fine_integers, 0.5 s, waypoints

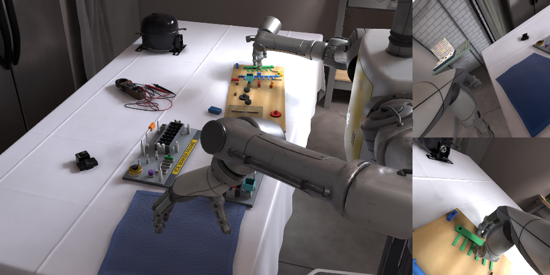R 394 -914 25, 0 0 -100, 24 -97 0, 25, tips 15 30 134, 26 71 136, 7 71 135, -11 43 71. L 453 357 257, 0 0 -100, -100 0 0, 104, tips 9 10 133, 25 -112 135, 6 -113 135, -11 -113 131. Base. Camera 327 1006 875, 13 -83 -54, -99 -15 -1
39426,-91416,2540,-31149,-3771,-14,2460,1519,3016,13424,2585,7080,13590,681,7112,13549,-1071,4340,7107,45346,35700,25705,22197,-22232,-6,10370,877,992,13309,2490,-11245,13485,649,-11258,13531,-1137,-11312,13133,0,0,0

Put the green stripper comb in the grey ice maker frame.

39414,-91403,2209,-31155,-3771,-31,2117,1573,3333,13418,2584,6845,13496,680,6756,13541,-1069,4339,7034,45335,35746,25694,22188,-22222,9,10370,877,991,13309,2492,-11245,13485,649,-11258,13531,-1138,-11312,13133,-6,-9,-1
